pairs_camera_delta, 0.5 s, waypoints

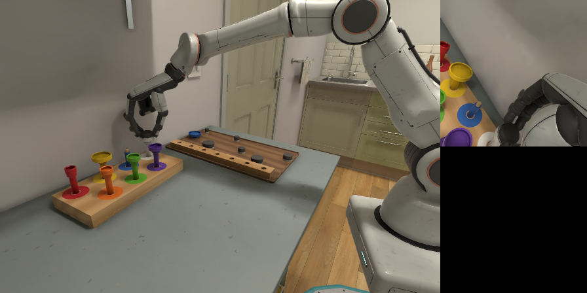R -235 -51 786, -10 91 39, -99 -12 2, 30, tips 21 42 176, 34 93 178, 8 93 178, -14 61 80, -31 59 72. Base. Camera 1248, 3 -92 -39

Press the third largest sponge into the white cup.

position x=-1 y=-1 z=+0 rotation rx=+0.0 ry=+0.0 rz=-0.1 grip=+22 thumb thumb_x=+0 thumb_y=-14 thumb_z=+0 index index_x=+0 index_y=+13 index_z=+0 middle middle_x=+0 middle_y=+14 middle_z=+0 ring ring_x=+0 ring_y=+0 ring_z=+5 little little_x=+0 little_y=-1 little_z=+2 | base forward=+0 left=+0 turn_left=+0.0
